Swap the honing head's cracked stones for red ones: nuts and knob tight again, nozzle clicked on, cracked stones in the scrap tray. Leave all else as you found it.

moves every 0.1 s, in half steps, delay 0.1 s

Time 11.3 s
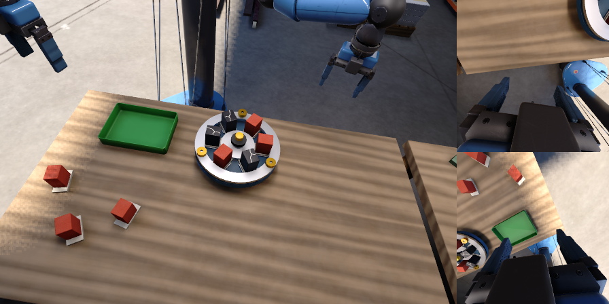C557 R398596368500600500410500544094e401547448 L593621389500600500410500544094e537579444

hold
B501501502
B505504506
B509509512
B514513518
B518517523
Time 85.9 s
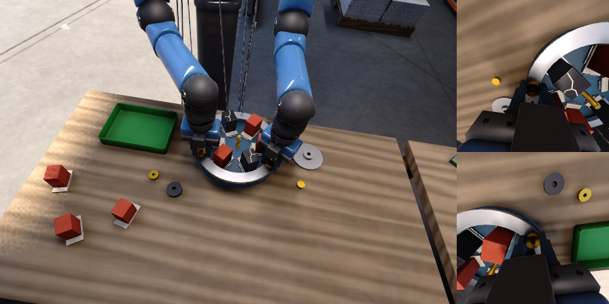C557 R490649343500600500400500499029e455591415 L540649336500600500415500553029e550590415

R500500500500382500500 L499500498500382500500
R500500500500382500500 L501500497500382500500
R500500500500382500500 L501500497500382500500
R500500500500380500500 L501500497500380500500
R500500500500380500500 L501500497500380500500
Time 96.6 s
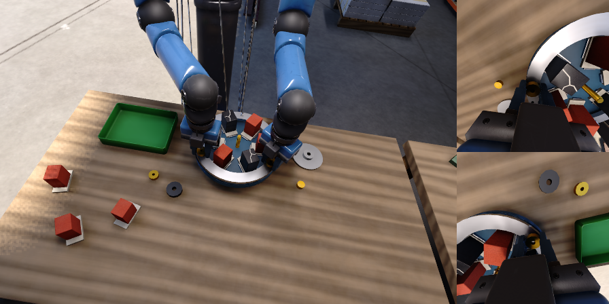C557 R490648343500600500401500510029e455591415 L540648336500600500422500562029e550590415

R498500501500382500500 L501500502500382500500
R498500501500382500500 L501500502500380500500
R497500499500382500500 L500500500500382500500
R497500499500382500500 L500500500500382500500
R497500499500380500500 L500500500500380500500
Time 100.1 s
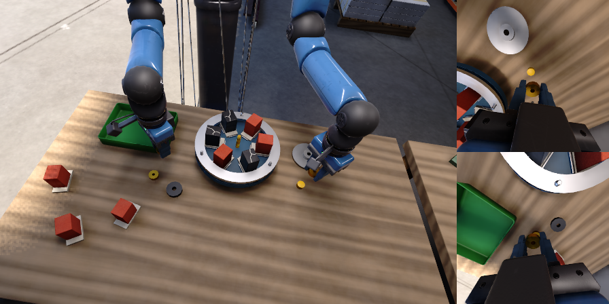C557 R459645340500600500556500417029e447592419 L573647327500600500544500410029e559587405

R413552491499586503500 L550562486499538498500
R430552493499576503500 L527558492499524498500
R452550496500554500500 L512552498
R472548499500534500500 L504546500
R488542500499516503500 L500532500
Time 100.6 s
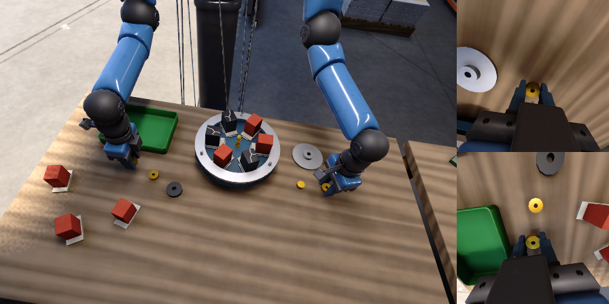C557 R438660338501600500487501401029e444592417 L585664323500600500515500401029e565582397

R497534499 L500516500
R502524499 L500506500
R500516500499500498511 L500500500500500500511
R500508500
hold
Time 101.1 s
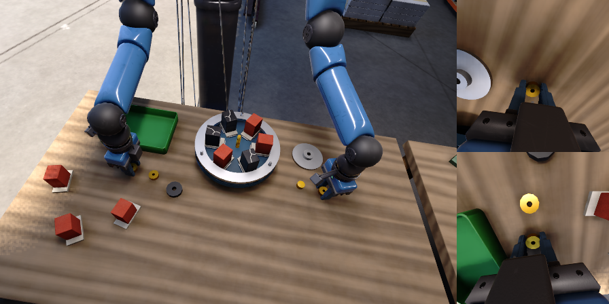C557 R436668338500600500479500402029e443591416 L585669323501600500515500401029e565581395

hold
hold
hold
hold
hold
R501488502 L498490501
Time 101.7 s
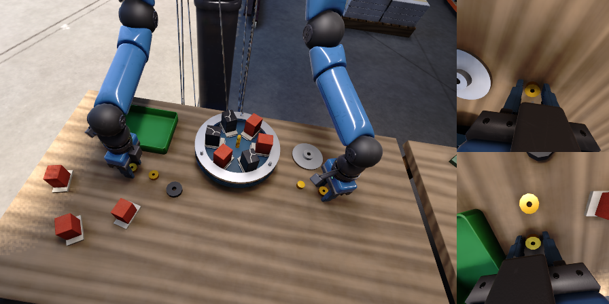C557 R436669338500600500479500402040e443591416 L585669323501600500515500401040e565581395

R501478502 L500478500501502502500
R500470500 L500466500
R500464500 L499456503498502501504
R500458500 L493448508500512500500
R500456500501504502512 L485442518500526500500
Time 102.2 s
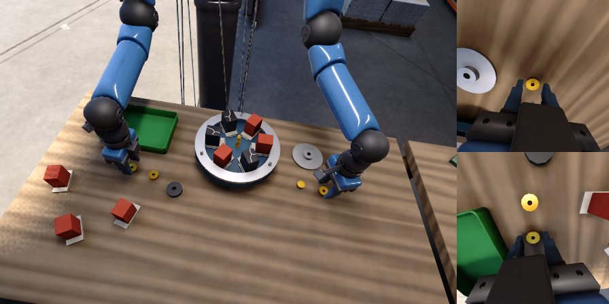C557 R437663338500600500479500402040e443592417 L585662323500600500514500401040e564583398

R500454500501522502500 L469440531500542500500
R500454500500544500500 L454440546500556500500
R498456501500572500500 L437440564500564500500
R499456503500596500500 L424442578502564499500
R501456502499604498500 L418448584502564499500
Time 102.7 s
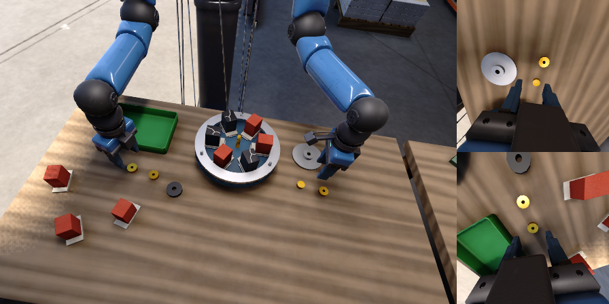C557 R437650338499600500449500414052e444592418 L575645334500600499472499404044e559589412

R500458500499604498500 L418456584501564502500
R500460500502598499500 L418468584503564501500
R500464500502588499500 L421480580503562501500
R499470498500564500500 L432490567501558502500
R500476500500540500500 L448500554501552502500
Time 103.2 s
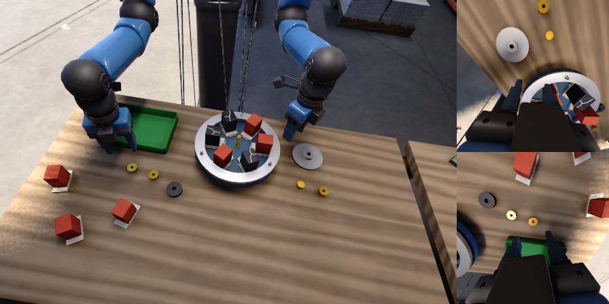C557 R437639338500600500400500490052e443592417 L553635356500600500423500436044e553594434

R502486499500520500500 L464510538501538502500
R502496499 L478518521500524500500
L489530508
R500500500 L497542504
L498548501501500502500
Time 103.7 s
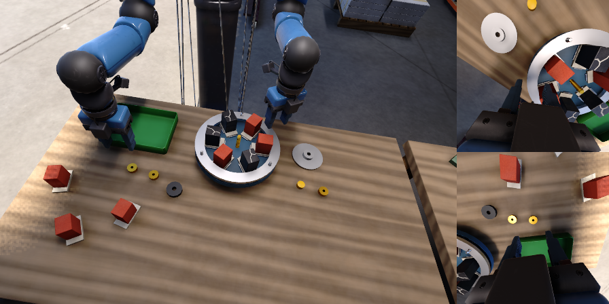C557 R437636338500600500400500509052e443592417 L544638365500600500407500463044e553594443

L500550500
L500548500500500500500
L501542502
L500530500
L500516500500500500474
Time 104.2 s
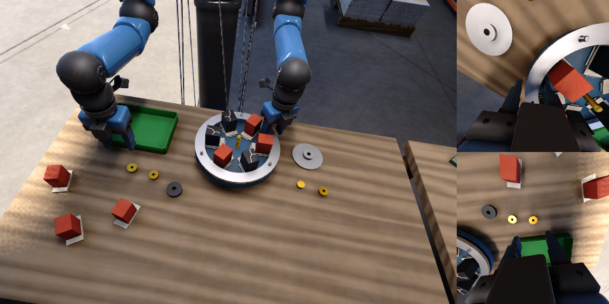C557 R437636338500600500400500509052e443592417 L544651365500600500407500463044e553594444

L500506500
hold
hold
hold
hold
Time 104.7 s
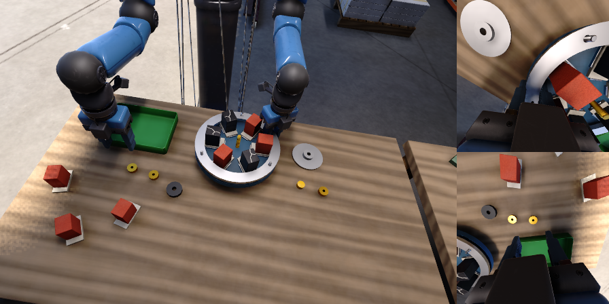C557 R437636338500600500400500509052e443592417 L544654365500600500407500463029e553594444

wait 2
L500492500
L500482500
L498470501
R501498502500498500500 L497460499
R510498506500486500500 L497450499
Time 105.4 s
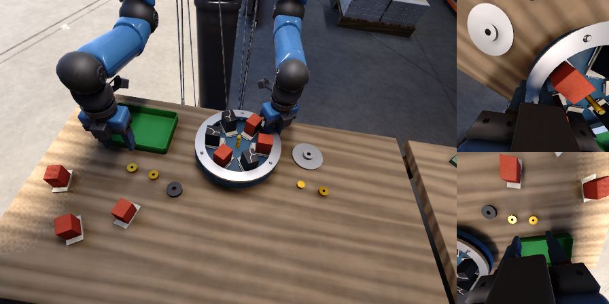C557 R437636338500600500400500509052e443592417 L544650365502600501407502463029e553594444

R524496510500470500500 L500438500
R544496514500450500500 L500438500
R566496521500436500500 L502444499
R592496530500430500500 L510454497
R612494534500430500500 L521464493
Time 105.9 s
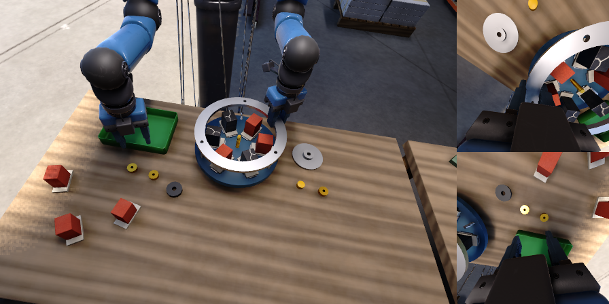C557 R449635342500600500406500467052e445592419 L545635365502600501407502463029e553594442

R619494537500430500500 L536474487
R620496539502430499500 L549480482
R621498538502430499500 L565484478
R618500536501430497500 L580488475
R601500531501434497500 L587490471
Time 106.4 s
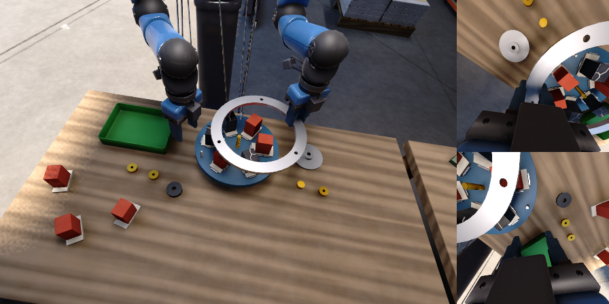C557 R481634352499600500447500415052e450593423 L559630360501600501407501463029e553594437

R580502525499442498500 L591492470
R553508517500458500500 L593492470
R531512510502474499500 L593494470
R514520504501488497500 L592494468
R503526501 L592494468
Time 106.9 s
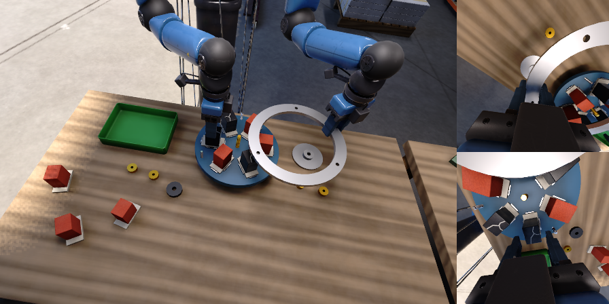C557 R498636357499600500486500401052e454592422 L584629352501600501407501463029e557592425

R498530501 L588496470
R500528500 L583496473
R501522502 L569496476
R499514503 L556494481
R498508501 L541494487
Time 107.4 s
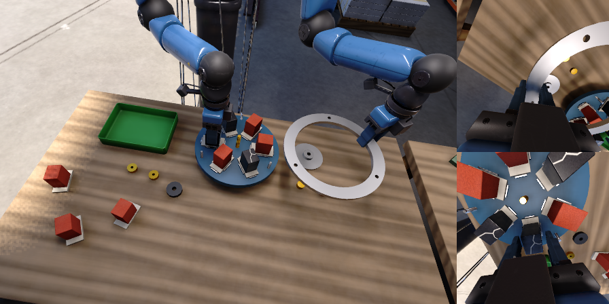C557 R498644357500600500486500401052e454592423 L606629345501600501407502463029e567588413

R498502501500500500473 L526494493
L510496497
L502496499
hold
L497494499497500506500
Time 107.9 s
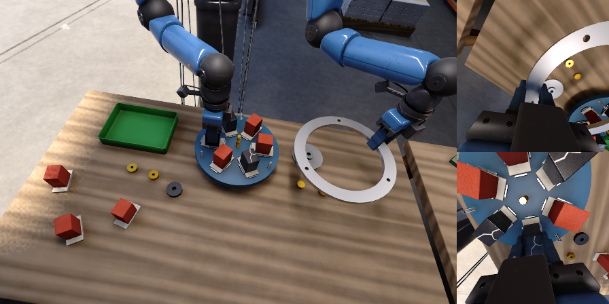C557 R498644357500600501486501401035e454592423 L612629343502600501407502463029e571587410

hold
L498496501
hold
L498496501498500505500
hold
hold
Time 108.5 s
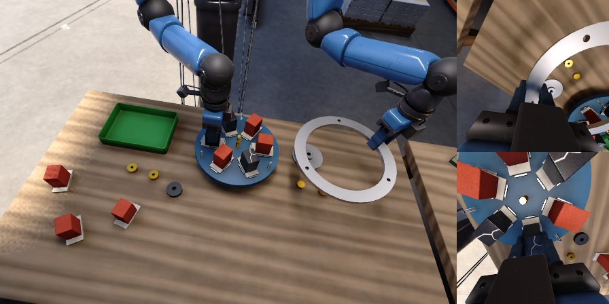C557 R498644357500600500486500401035e454592423 L612629343500600500407500463029e571587410

hold
hold
L496494500
hold
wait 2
R498488501
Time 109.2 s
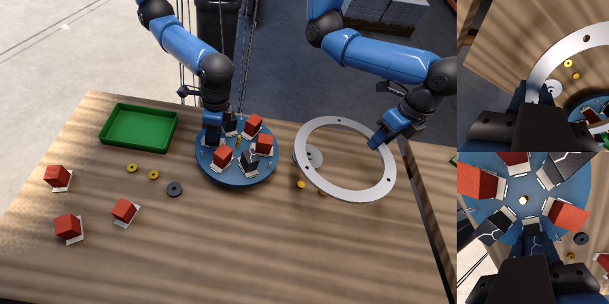C557 R498644357500600501486501401035e454592423 L612629343500600500407500463029e571587410

R498474501
R498458501
R501444502
R501426502497500499500
R497420504494502497500
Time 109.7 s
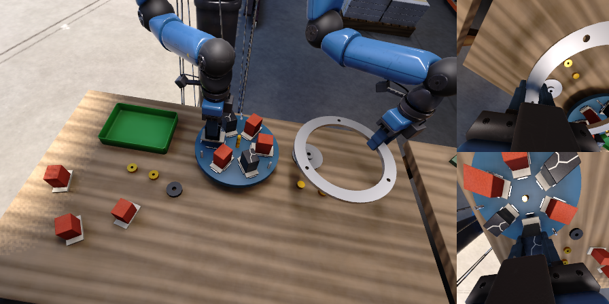C557 R498634357500600500486500401035e454592422 L612629343500600501407500463029e571587410

R487438505493514495500
R473462508492526493500
R450484514494542494500
R428500519500556496500
R404510521504562500500
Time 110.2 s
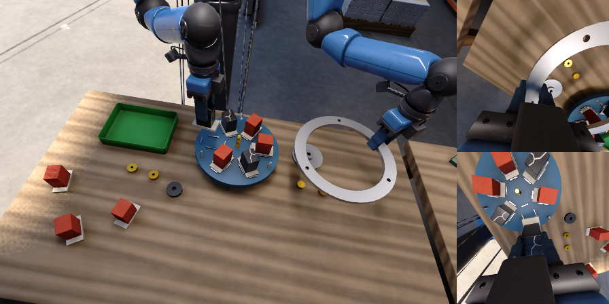C557 R490623359504600494461496408035e451593426 L612629343500600501407500463029e571587410

R385518524506564503500
R377526525509564504500
R375530525511562503500
R375532525506562503500
R373534526502564504500
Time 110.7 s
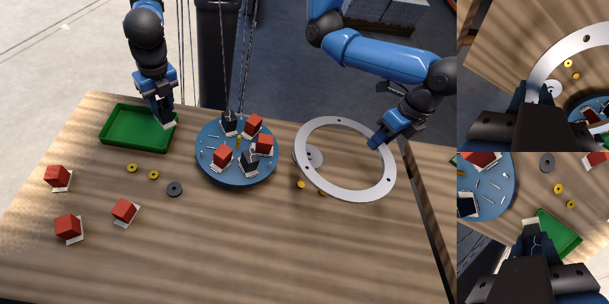C557 R458629365501600500416501446035e444594439 L612629343500600500407500463029e571587410

R378536528501562502500
R386536526500562500500
R404536521501558502500
R426536515501550502500
R453534510499536503500
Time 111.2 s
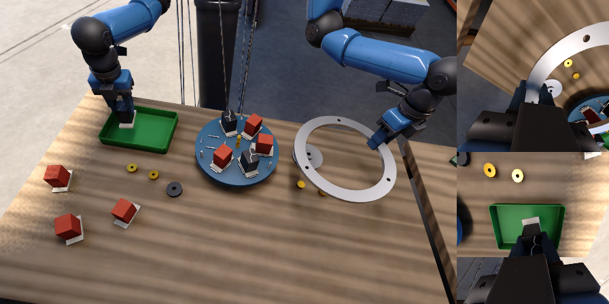C557 R429639372501600500400501500035e448593448 L612629343500600500407500463029e571587410

R476530506499522503500
R490524503500510500500
R498518501500504500500
R500512500
hold
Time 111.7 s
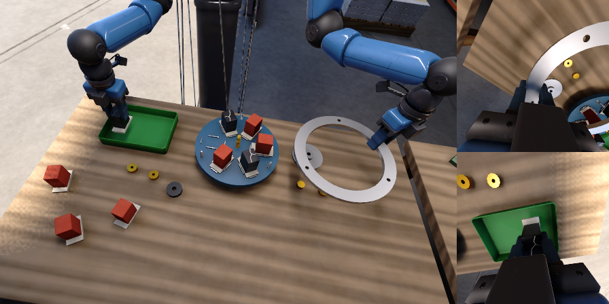C557 R424647372500600500401500516035e449593448 L612629343500600500407500463029e571587410

hold
hold
R497506499498500501500
R495516498496500502500
R496526500
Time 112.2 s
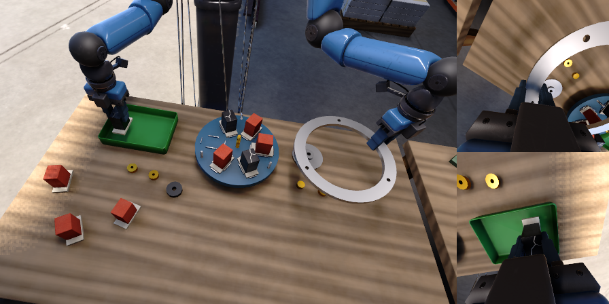C557 R424648372499600499401500516035e449593448 L612629343500600501407500463029e571587410

R498534501498500501500
R498534501
R499530503
R501520502
R501512502499500498512
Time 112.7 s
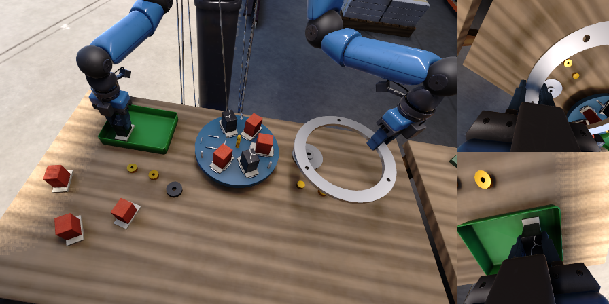C557 R423657372499600498401499516035e449593449 L612629343500600501407500463029e571587410

R498506501
R498500501
hold
hold
hold
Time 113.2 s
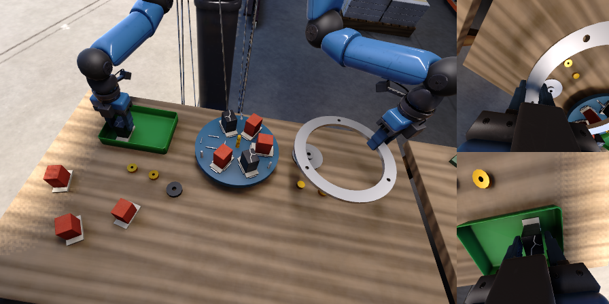C557 R423658372500600498401500516047e449593449 L612629343500600500407500463029e571587410

hold
R501488502
R501476502
R498464501
R497458499500498500513
R493462492
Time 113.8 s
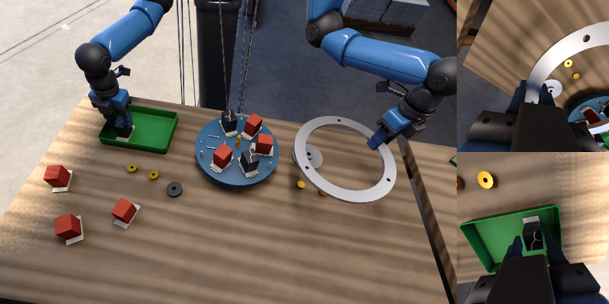C557 R423654372500600498401500516047e450593449 L612629343500600500407500463029e571587410

R486474483500496500500
R472484465500492500500
R458490445502488499500
R443496426503488501500
R433500411501488502500
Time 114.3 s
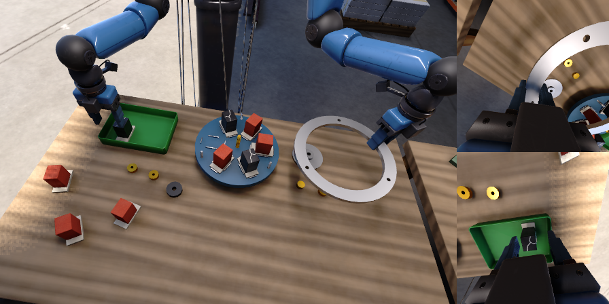C557 R418647364500600498400500510060e447594440 L612629343500600500407500463029e571587410

R427502405500488500500
R426504404500486500500
R431506408500488500500
R435506415500488500500
R446504431500488500500
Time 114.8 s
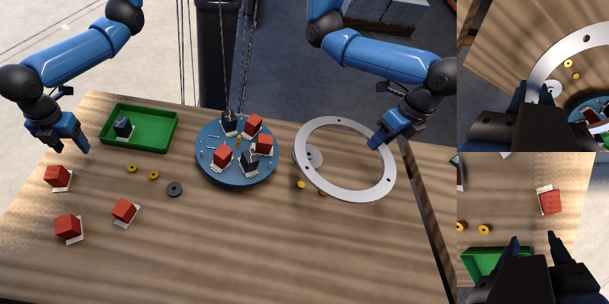C557 R398648339500600500400500498060e433590411 L612629343500600500407500463029e571587410

R459504447500490500500
R475506468500494500500
R487506484498496501500
R495504496
R498502501
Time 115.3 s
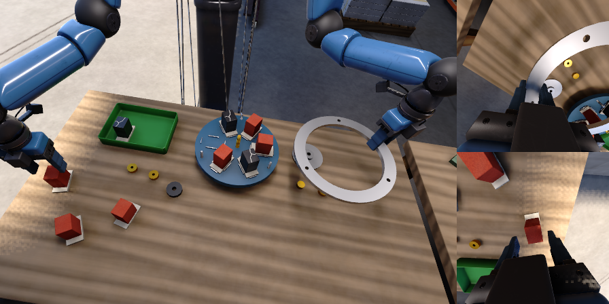C557 R389650326501600500401501490060e425582397 L611629343500600501407500463029e571587410

hold
hold
R500500500
hold
R500500500
R499508503
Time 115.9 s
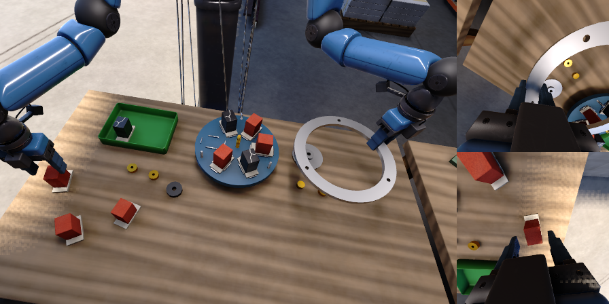C557 R388651326500600500401500490060e425582397 L612629343500600501407500463029e571587410

R497520504501498502500
R497532504
R498536501
R500528500
R500516500499500498464
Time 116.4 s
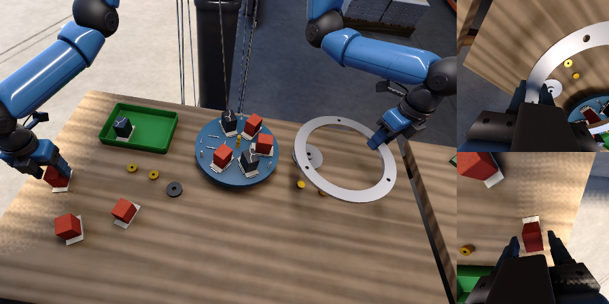C557 R388658326499600500401500489060e424582396 L612629343500600500407500463029e571587410

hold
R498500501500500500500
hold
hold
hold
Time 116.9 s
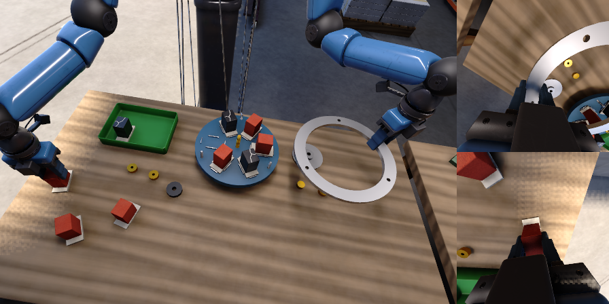C557 R388659326500600500401500489035e424581395 L612629343500600500407500463029e571587410

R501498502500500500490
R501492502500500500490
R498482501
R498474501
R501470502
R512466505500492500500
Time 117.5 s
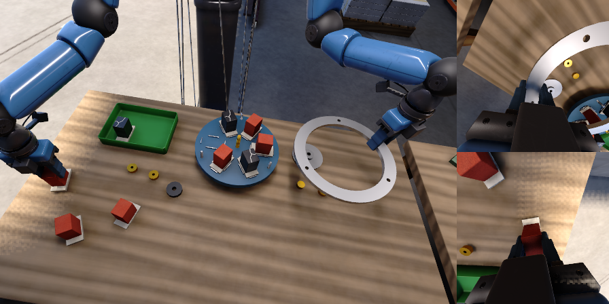C557 R388656326500600500401500489035e424582396 L612629343500600501407500463029e571587410

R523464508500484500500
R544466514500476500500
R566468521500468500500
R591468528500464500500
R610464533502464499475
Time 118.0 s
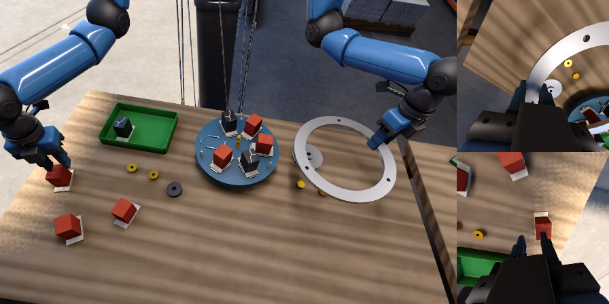C557 R398647329499600500404499471025e430586402 L612629343500600501407500463029e571587410

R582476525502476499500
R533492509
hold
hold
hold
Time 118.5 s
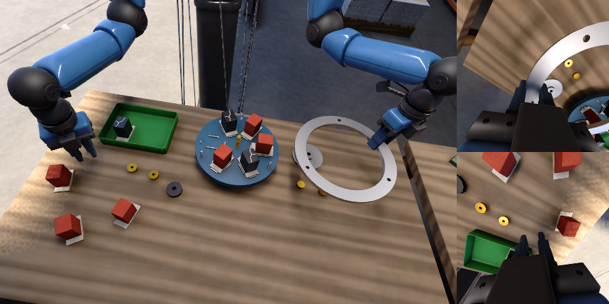C557 R414642333499600500411500455015e437589409 L612629343500600500407500463029e571587410

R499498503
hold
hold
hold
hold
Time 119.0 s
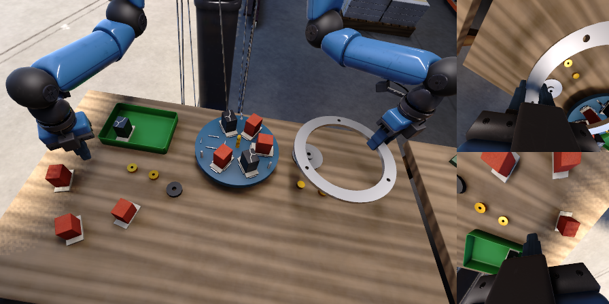C557 R414642333500600500411500455000e437589409 L612629343500600500407500463029e571587410

R490504499500504500540
R479508495500510500540
R463512491500518500540
R447514486500522500540
R429516479500524500540
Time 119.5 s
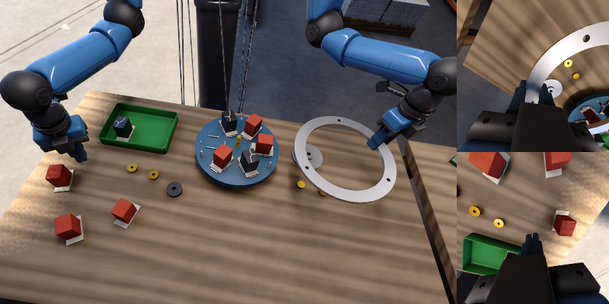C557 R409644332500600501408500462009e435589407 L612629343500600500407500463029e571587410

R419516478499524498537
R428516480497522499500 L498496501
R445516487498520501500
R467514493501514502500
R484510495500508500500
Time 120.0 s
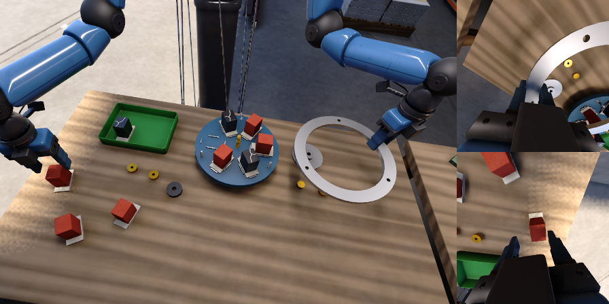C557 R391649327501600500402501483060e426584398 L612629343500600501407500463029e571587410

R495506498498504501500
hold
hold
R500500500
hold
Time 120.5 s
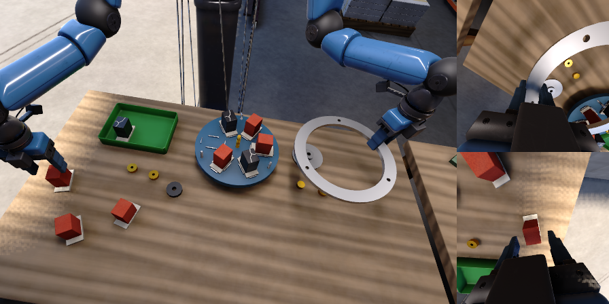C557 R389651326500600500401500487060e425583397 L612629343500600501407500463029e571587410

hold
R501508502
R502520504
R503530505
R499536503
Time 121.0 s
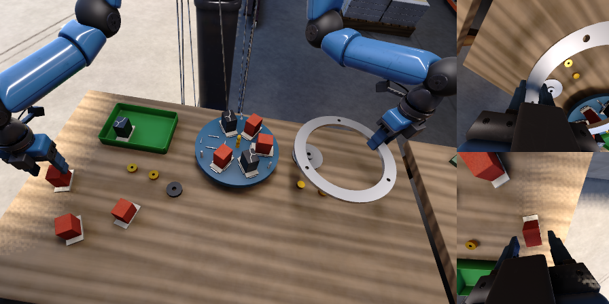C557 R389653326500600500401500487060e425583397 L612629343500600500407500463029e571587410

R498528501
R498516501
R501508502
hold
hold
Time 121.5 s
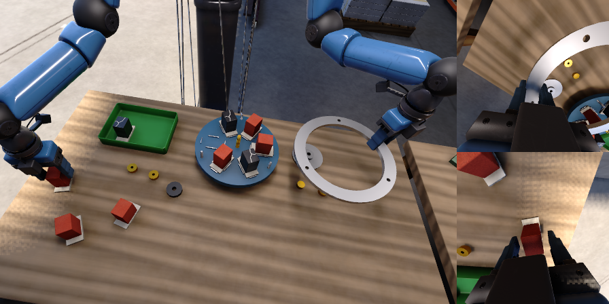C557 R389659326500600500401500487060e425582396 L612629343500600501407500463029e571587410

R498498501500498500464
hold
hold
hold
hold
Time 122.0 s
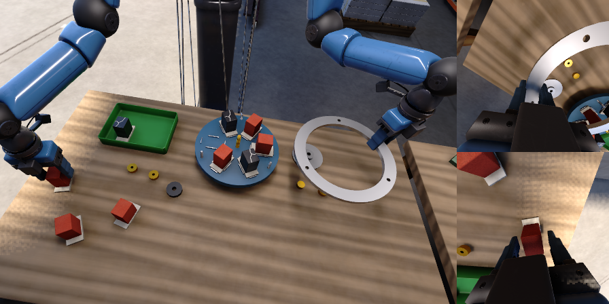C557 R389659326500600500401500486053e424582396 L612629343500600500407500463029e571587410

hold
hold
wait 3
R501490502
R501482502
R500474500
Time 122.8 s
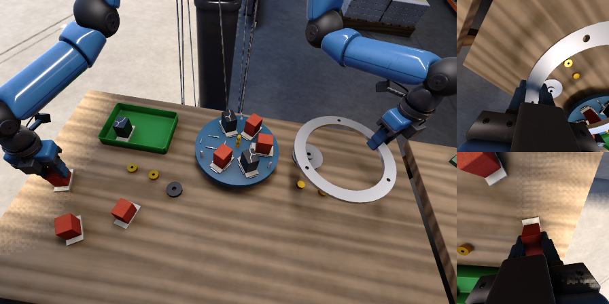C557 R389658326500600500401500486035e425582396 L612629343500600501407500463029e571587410

R501470502
R510466506500494500500
R523464508500486500500
R543464513500476500500
R565464519500468500500
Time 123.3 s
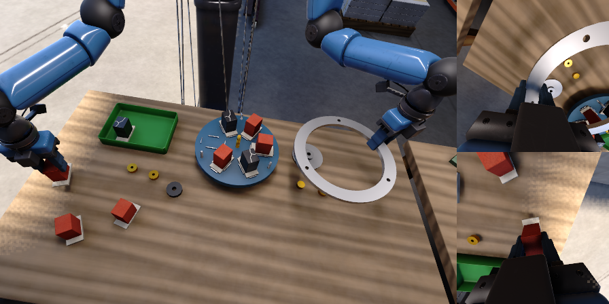C557 R393650327500600500402500478035e427584399 L612629343500600501407500463029e571587410

R591464528500464500500
R610464533500464500500
R617464534502466499500
R617464534501466497500
R617464534501464497500 L498494501
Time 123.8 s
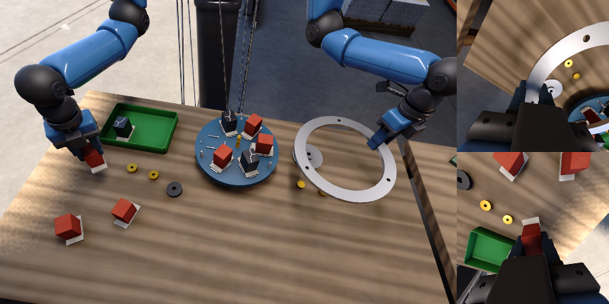C557 R420640335499600500415499448035e438590411 L612629343500600501407500463029e571587410

R617464534500464500500
R617466534500464500500
R618466536501466497500
R620468535501466497500
R619470533499464498500
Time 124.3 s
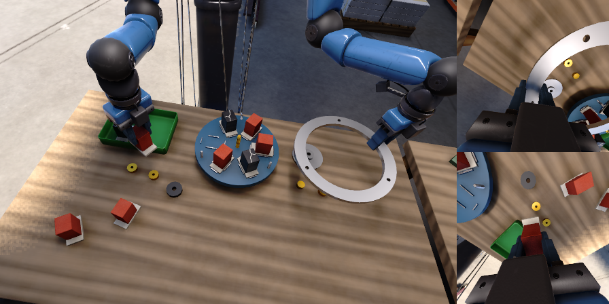C557 R452631344500600500437500423035e446593421 L612629343500600501407500463029e571587410

R617472534496464497500
R617474534494466497500
R614480533494466497500
R607486533496466497500
R589490524498468496500
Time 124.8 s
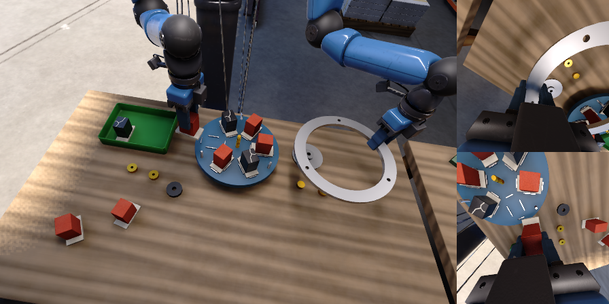C557 R484625353501600496466496406035e450593424 L612629343500600501407500463029e571587410

R569496517501470497500
R542504511503478501500
R522510506504488503500
R510520501504494503500
R502532499505498502500
